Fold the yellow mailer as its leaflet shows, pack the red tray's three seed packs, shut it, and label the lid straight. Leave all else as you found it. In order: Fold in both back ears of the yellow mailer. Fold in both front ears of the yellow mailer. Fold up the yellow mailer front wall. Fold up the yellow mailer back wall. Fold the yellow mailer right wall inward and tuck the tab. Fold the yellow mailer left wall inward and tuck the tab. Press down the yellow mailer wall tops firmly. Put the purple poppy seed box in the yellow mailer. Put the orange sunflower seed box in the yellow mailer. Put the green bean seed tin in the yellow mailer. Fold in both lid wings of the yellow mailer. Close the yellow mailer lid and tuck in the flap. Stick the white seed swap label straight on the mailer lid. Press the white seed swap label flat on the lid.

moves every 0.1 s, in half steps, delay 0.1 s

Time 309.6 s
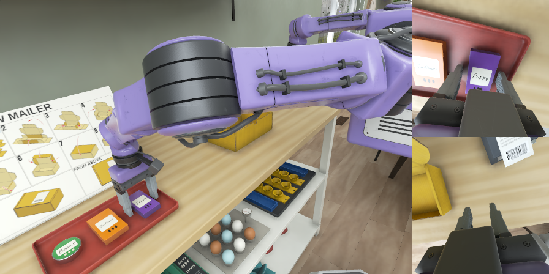C526 R576562507482597518571500570037e670508496 L447601376500600500567500575067e495512316

L500500500500500500497
hold
L500500500500500500497
hold
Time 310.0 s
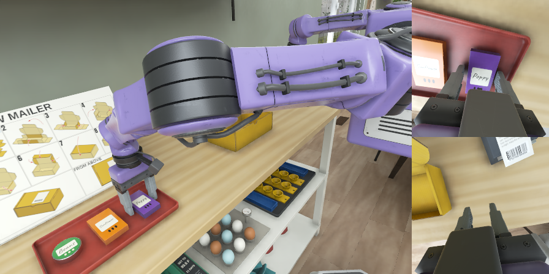C526 R576562507482597518571500570037e670508496 L447601376500600500567500575063e495512316

L500500500500500500497
Le502506495
L500500500500500500497
hold
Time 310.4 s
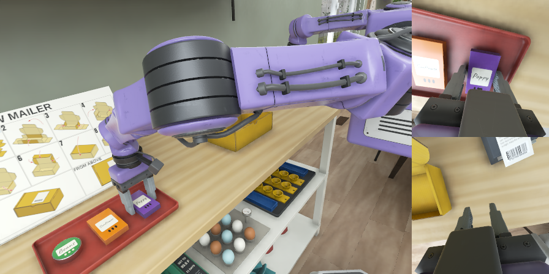C526 R576562507482597518571500570037e670508496 L447601376500600500567500575057e495512316

L500500500500500500497
hold
L500498500500500500497
hold
L500500500500500500497
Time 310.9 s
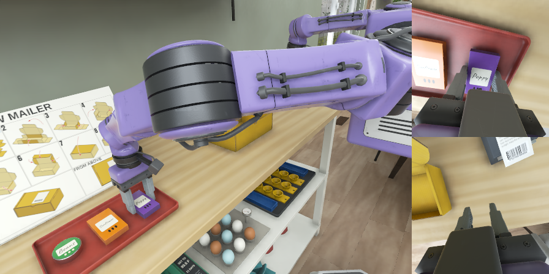C526 R576562507482597518571500570037e670508496 L447601376500600500567500575049e495513315

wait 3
L501444502
L504388505
L519350524
L540358548
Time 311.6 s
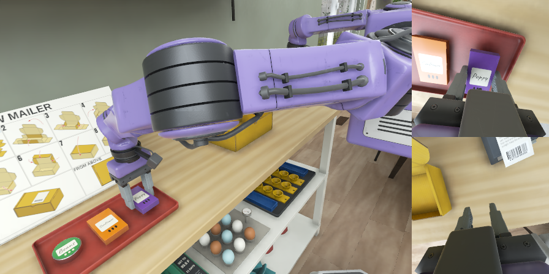C526 R576563508482597518571500570037e670508496 L446594376500600500567500575049e496512313

L566400583500502500500e495466524
L584444614500504500500e485464552
L598480632e480460576
L602494637499504498500e480458591
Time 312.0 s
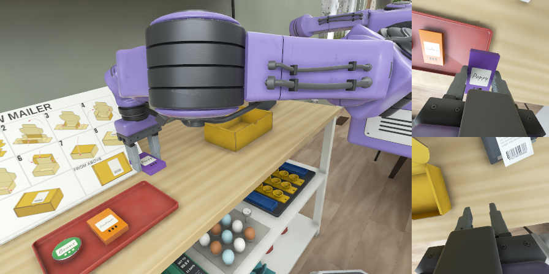C526 R577562507482597518571500570037e670508496 L456575387499600501567500574049e496506315

L606496637499504498500e484460600
L606498637e489464611
L607498639502504499500e496466619
L607498639502504499500e503470625
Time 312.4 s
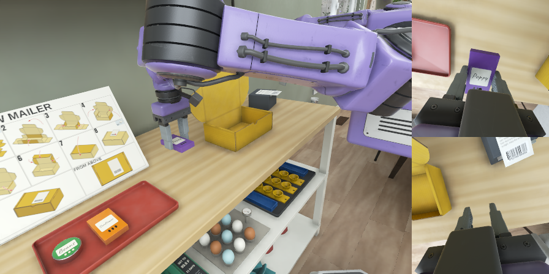C526 R576562507482597518571500570037e670508496 L473574410500600500569501572049e493499331

L607498639502504499500e512476630
L608498636502504499500e522482632
L610500636e530488633
L612498635e541494632
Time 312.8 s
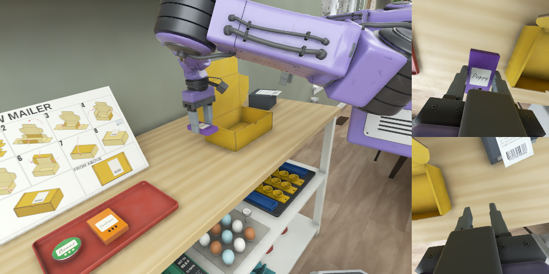C526 R576562507482597518571500570037e670508496 L491574433500600499570501571049e495494353

L612498635e550502633
L612498635e563508632
L612500635e573516630
L611500633e584524625
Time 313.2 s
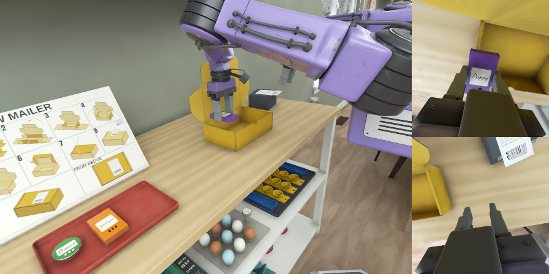C526 R576562507482597518571500570037e670508496 L510574455500600499571500570049e503494375

L610504629e592534619
L601514620e596548609
L575546590e577558584
L545584555e550568557
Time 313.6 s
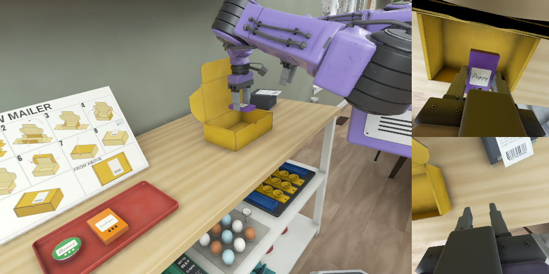C526 R577562508482597518571500570037e670508496 L528575476500600499571500570049e518499396

L517614523e525570533
L503624507e513570521
L499606503e511560515
L498580501e508544508
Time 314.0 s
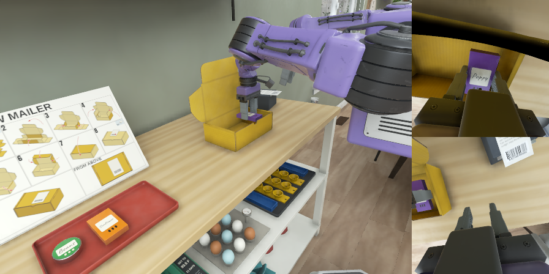C526 R577563508482597518571500570037e670509496 L534590483500600499571500571049e525511404

L498544501e502530506
L498520501e500514500
Le500504500
hold
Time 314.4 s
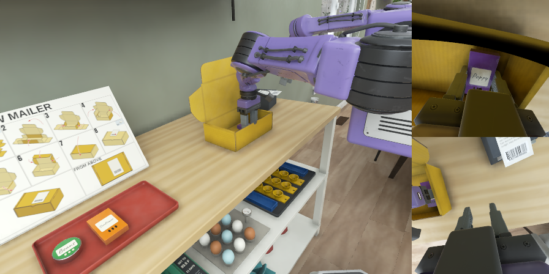C526 R577562508482597518571500570037e670508496 L534601483500600500571500570049e526517405

R500500500
hold
L500500500500500500506
hold
